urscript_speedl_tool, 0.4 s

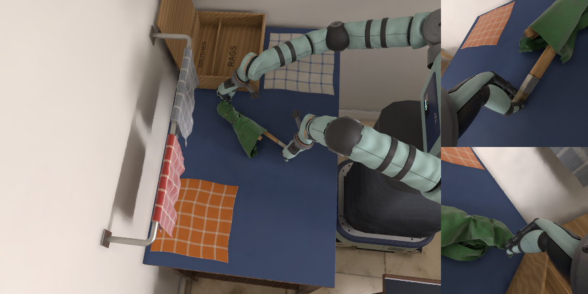R -92 1299 723, 0 100 0, -100 0 -5, 0, tips 10 33 106, 19 38 104, 5 45 107. L 125 1345 533, 13 94 32, 71 -31 63, 5, tips 11 -29 104, 16 -48 105, 2 -46 104. Base. Camera 1364, -8 92 38, 100 9 0

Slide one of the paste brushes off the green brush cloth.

speedl(in_tool([0.000, 0.000, 0.000, 0.00, 0.00, 0.00]), a=5) # right
rq_move(255) # right
set_thumb([0.000, 0.000, 0.000]) # right
set_index([0.000, 0.000, 0.000]) # right
set_middle([0.000, 0.000, 0.000]) # right
speedl(in_tool([-0.017, -0.019, -0.011, -0.02, -0.04, 0.14]), a=5) # left
rq_move(255) # left
set_thumb([0.000, 0.000, 0.000]) # left
set_index([0.000, 0.000, 0.000]) # left
set_middle([0.000, 0.000, 0.000]) # left
set_base([0.000, 0.000, 0.000])
